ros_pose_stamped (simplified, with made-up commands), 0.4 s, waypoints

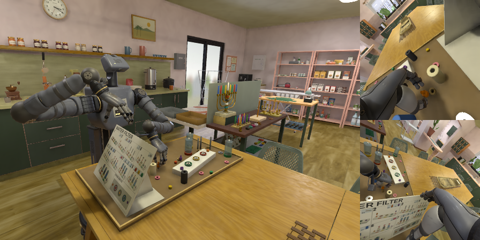R 446 -297 1114, 0 0 -100, 87 50 0, 96, tips 15 -12 123, 21 106 124, 4 106 125, -13 107 122, -28 104 102. L 486 -53 814, -1 0 -100, -99 13 1, 30, tips 15 -24 124, 24 -69 126, 7 -69 125, -10 -40 66, -21 -39 59. Base. Camera 1123 -863 1361, -50 82 -27, 85 53 3
right_pose: {position: {x: 0.4459, y: -0.2968, z: 1.1144}, orientation: {x: 0.500, y: 0.866, z: -0.002, w: 0.001}}
right_gripper: {position: 0.0960}
right_thumb: {thumb_x: 0.0150, thumb_y: -0.0120, thumb_z: 0.1231}
right_index: {index_x: 0.0211, index_y: 0.1056, index_z: 0.1242}
right_middle: {middle_x: 0.0040, middle_y: 0.1063, middle_z: 0.1253}
right_ring: {ring_x: -0.0125, ring_y: 0.1067, ring_z: 0.1216}
right_little: {little_x: -0.0281, little_y: 0.1044, little_z: 0.1022}
left_pose: {position: {x: 0.4856, y: -0.0527, z: 0.8138}, orientation: {x: 0.658, y: -0.753, z: -0.002, w: 0.003}}
left_gripper: {position: 0.0298}
left_thumb: {thumb_x: 0.0149, thumb_y: -0.0244, thumb_z: 0.1243}
left_index: {index_x: 0.0236, index_y: -0.0692, index_z: 0.1255}
left_middle: {middle_x: 0.0068, middle_y: -0.0691, middle_z: 0.1253}
left_ring: {ring_x: -0.0101, ring_y: -0.0401, ring_z: 0.0662}
left_little: {little_x: -0.0210, little_y: -0.0391, little_z: 0.0594}
base: {forward: 0.0000, left: 0.0000, turn_left: 0.000}

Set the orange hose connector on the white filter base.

right_pose: {position: {x: 0.4459, y: -0.2967, z: 1.1145}, orientation: {x: 0.500, y: 0.866, z: -0.002, w: 0.001}}
left_pose: {position: {x: 0.4851, y: -0.0531, z: 0.8009}, orientation: {x: 0.658, y: -0.753, z: -0.001, w: 0.003}}
left_gripper: {position: 0.0181}
left_thumb: {thumb_x: 0.0150, thumb_y: -0.0302, thumb_z: 0.1243}
left_index: {index_x: 0.0236, index_y: -0.0611, index_z: 0.1256}
left_middle: {middle_x: 0.0068, middle_y: -0.0624, middle_z: 0.1254}
left_ring: {ring_x: -0.0102, ring_y: -0.0409, ring_z: 0.0658}
left_little: {little_x: -0.0206, little_y: -0.0391, little_z: 0.0592}
